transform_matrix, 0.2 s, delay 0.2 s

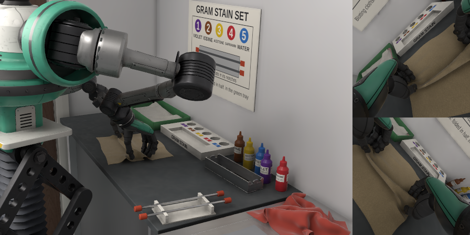R 332 -96 865, 1 0 -100, 100 -6 1, 30, tips 15 24 124, 21 70 125, 4 67 125, -13 71 122, -28 73 109. L 414 74 865, 2 -1 -100, -90 43 -2, 12, tips 15 -35 124, 21 -61 125, 4 -64 125, -13 -57 122, -28 -59 110. Base. Camera -574 -1107 1422, 70 65 -31, 69 -73 1
right matrix: 0.063 0.998 0.006 0.332 0.998 -0.063 -0.004 -0.096 -0.003 0.007 -1.000 0.865; gripper: 0.030; thumb: 0.015 0.024 0.124; index: 0.021 0.070 0.125; middle: 0.004 0.067 0.125; ring: -0.013 0.071 0.122; little: -0.028 0.073 0.109
left matrix: -0.429 -0.903 0.016 0.414 -0.903 0.429 -0.013 0.074 0.005 -0.020 -1.000 0.865; gripper: 0.012; thumb: 0.015 -0.035 0.124; index: 0.021 -0.061 0.125; middle: 0.004 -0.064 0.125; ring: -0.013 -0.057 0.122; little: -0.028 -0.059 0.110
base: 0.000 0.000 0.000

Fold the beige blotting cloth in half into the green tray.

right matrix: 0.063 0.998 0.005 0.330 0.998 -0.063 -0.005 -0.097 -0.005 0.006 -1.000 0.862; gripper: 0.012; thumb: 0.016 0.038 0.121; index: 0.021 0.061 0.124; middle: 0.004 0.064 0.124; ring: -0.013 0.063 0.122; little: -0.027 0.065 0.109
left matrix: -0.428 -0.904 0.008 0.412 -0.904 0.428 -0.011 0.075 0.006 -0.012 -1.000 0.862; gripper: 0.017; thumb: 0.015 -0.030 0.125; index: 0.021 -0.063 0.125; middle: 0.004 -0.062 0.125; ring: -0.013 -0.063 0.122; little: -0.028 -0.066 0.110
